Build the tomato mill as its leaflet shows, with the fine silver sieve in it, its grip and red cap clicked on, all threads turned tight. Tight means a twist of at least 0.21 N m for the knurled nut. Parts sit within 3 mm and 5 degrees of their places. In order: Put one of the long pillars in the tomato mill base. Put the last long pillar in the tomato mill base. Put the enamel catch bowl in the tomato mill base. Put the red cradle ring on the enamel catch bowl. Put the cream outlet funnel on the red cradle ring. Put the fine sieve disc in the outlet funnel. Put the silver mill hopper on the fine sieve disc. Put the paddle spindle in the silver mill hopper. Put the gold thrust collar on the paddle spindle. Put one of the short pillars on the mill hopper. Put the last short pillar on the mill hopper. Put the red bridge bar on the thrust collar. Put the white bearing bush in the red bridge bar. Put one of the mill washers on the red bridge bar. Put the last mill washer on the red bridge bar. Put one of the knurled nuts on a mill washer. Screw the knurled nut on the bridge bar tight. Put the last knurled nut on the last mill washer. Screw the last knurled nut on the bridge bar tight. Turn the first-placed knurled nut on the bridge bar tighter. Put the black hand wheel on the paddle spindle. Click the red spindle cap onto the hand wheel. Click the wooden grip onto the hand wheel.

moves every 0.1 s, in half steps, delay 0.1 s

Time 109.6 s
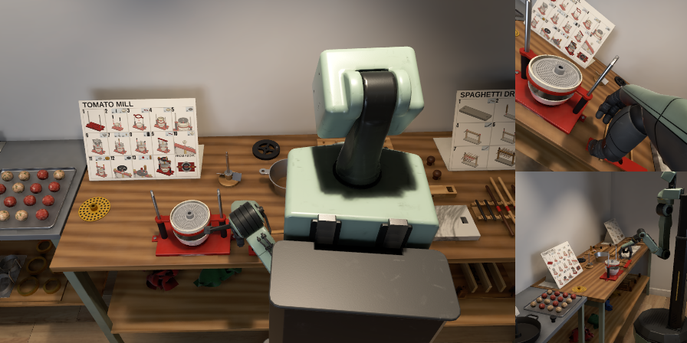C545 R482756442498600501499499600045t520524649i531588650m508588650r486549579e538753366

R517506516
hold
hold
hold
B499500499
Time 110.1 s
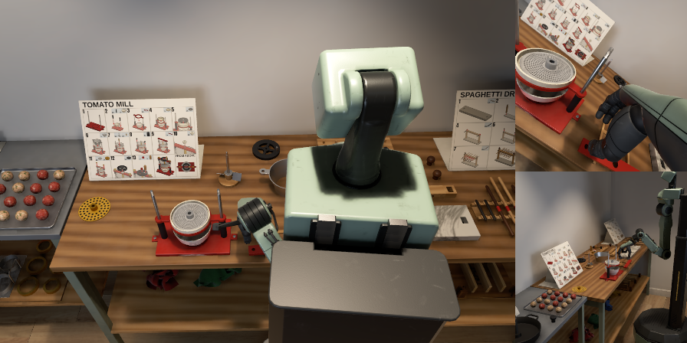C545 R486758445498600501497499600045t520524649i531588650m508588650r486549579e539753365

B497500495
B493500488
R501498498 B488500481
B483500475
B478501468
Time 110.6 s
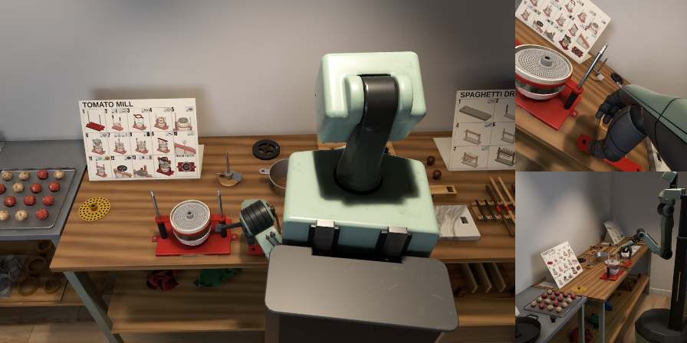C545 R490758442498600501502499600045t520524649i531588650m508588650r486549579e539753359

R501500498 B475501462
B471501458
R502500501 B468501453
B465502447
B462502443
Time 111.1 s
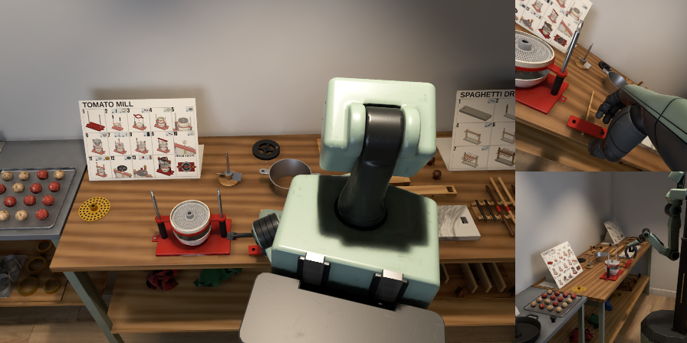C545 R504758431499600501520499598045t520524649i531588650m508588650r486549579e537753341

B460502441
B458503438
B456503435
B455503436
B455503435
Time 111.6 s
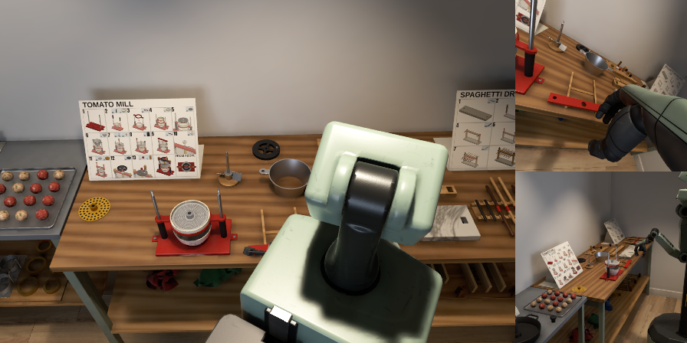C545 R519758412499600502543499590045t520524649i531588650m508588650r486549579e529753316

B455503434
B455503435
B456503436
B457503437
B459503440
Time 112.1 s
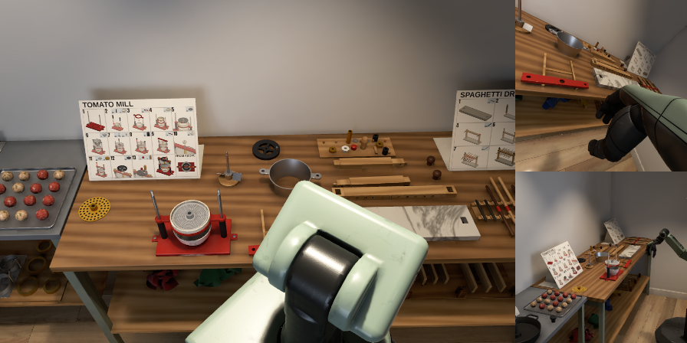C545 R530757388499600502565499576045t520524649i531588650m508588650r486549579e515753293

B461502444
B463502448
B466502451
B470502456
B474501462
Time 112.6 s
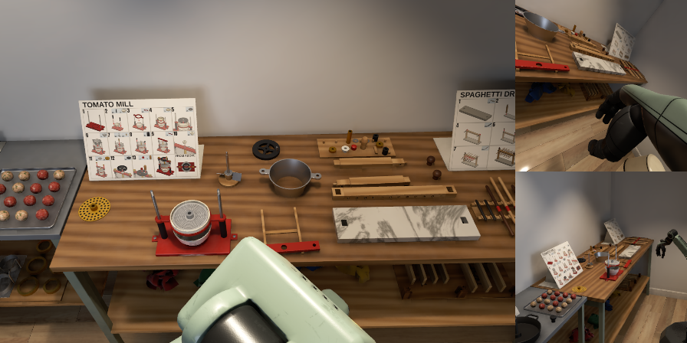C545 R533757370500600502578499563045t520524649i531588650m508588650r486549579e503753280

B477501468
R499500502 B482501473
B486501479
B490501485
B494501491
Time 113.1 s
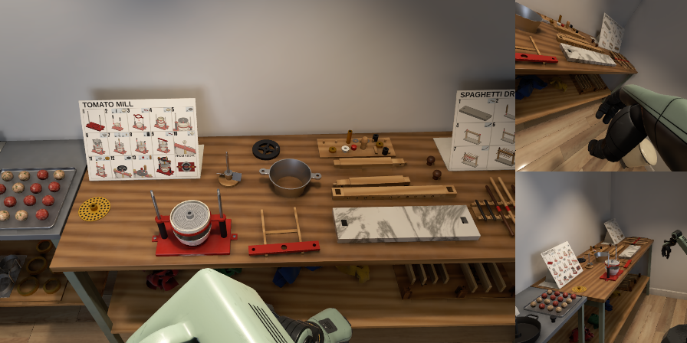C545 R533757359500600502584499554045t520524649i531588650m508588650r486549579e492753272

B500501496
B507501499
R501502503 B514501498
B521501496
B528500495
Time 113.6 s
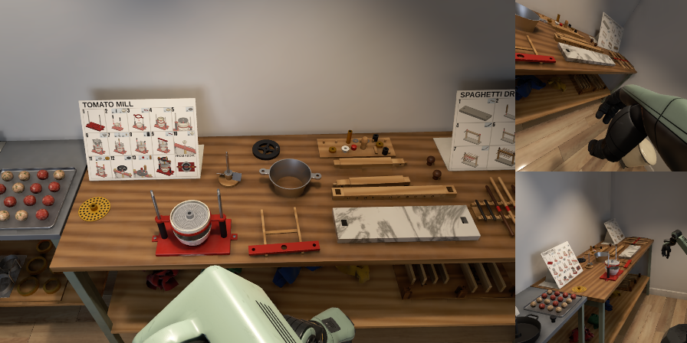C545 R537757361500600502584499554045t520524649i531588650m508588650r486549579e496753275

B535500494
B541500496
B546500496
R502500501 B551500496
B555500496
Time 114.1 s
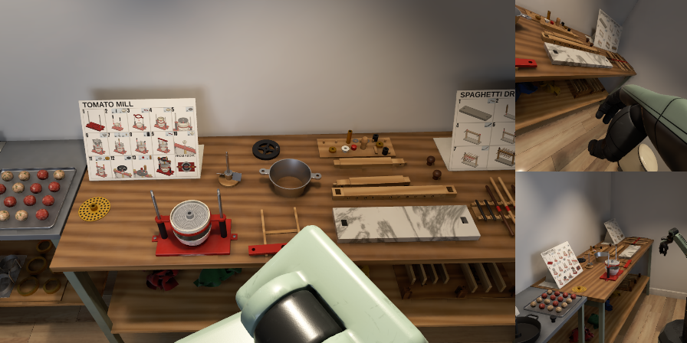C545 R559757372500600502584499554045t520524649i531588650m508588650r486549579e518753285

B558499496
B560499496
B562499499
B562500499
B561499499
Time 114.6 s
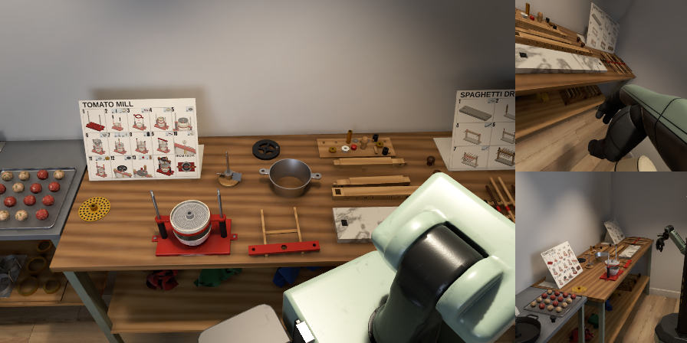C545 R590757386500600502584499554045t520524649i531588650m508588650r486549579e548753300

B560499499
B557500501
B553500501
B550500499
B545500499
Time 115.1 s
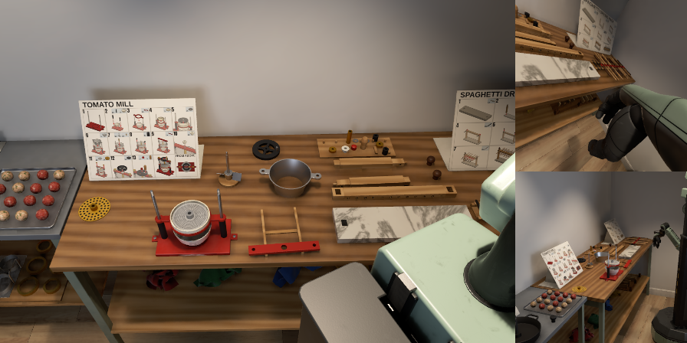C545 R616758398500600502585499553045t520524649i531588650m508588650r486549579e571753311

B538500500
B532500500
B526500500
B519500500
B511500500
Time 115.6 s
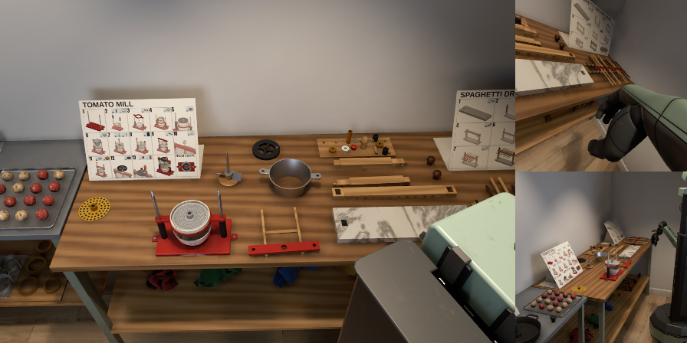C545 R634758406500600502585499553045t520524649i531588650m508588650r486549579e591753320

hold
hold
hold
hold
hold
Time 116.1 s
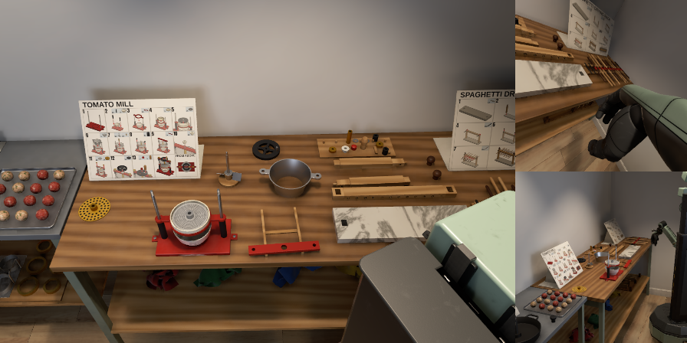C545 R634757407500600502585499553045t520524649i531588650m508588650r486549579e592753320

hold
B501500503
B503500509
B505500517
B506500524
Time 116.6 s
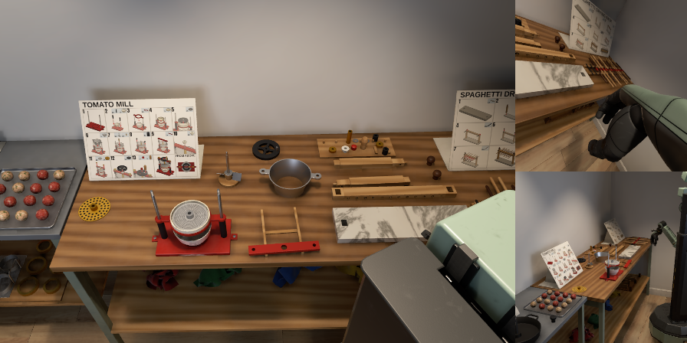C545 R633757409500600502583499556045t520524649i531588650m508588650r486549579e593753321

B508500530
B509500535
R499500502 B511500540
B512501546
R500500500 B514501551
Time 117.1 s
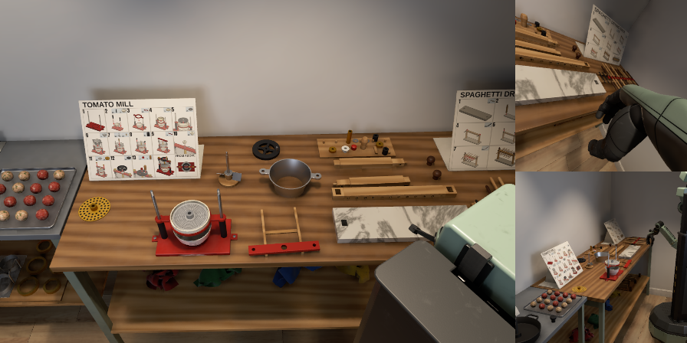C545 R624757419500600502574499567045t520524649i531588650m508588650r486549579e598753327

B515501554
B516501557
B516501560
B517501563
B518501565
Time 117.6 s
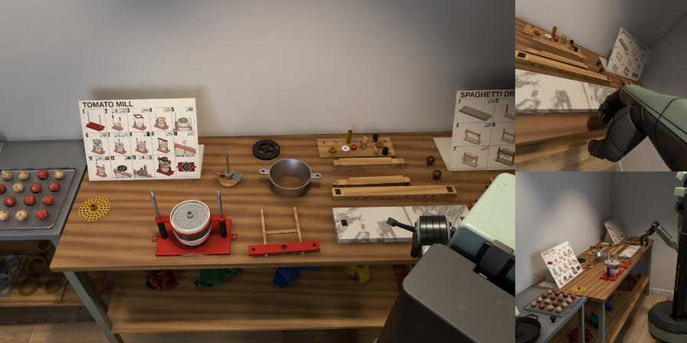C545 R608757432499600502557499582045t520524649i531588650m508588650r486549579e604753336

R499500502 B518501567
B518501567
R498500499 B518501567
B517501566
B517501564
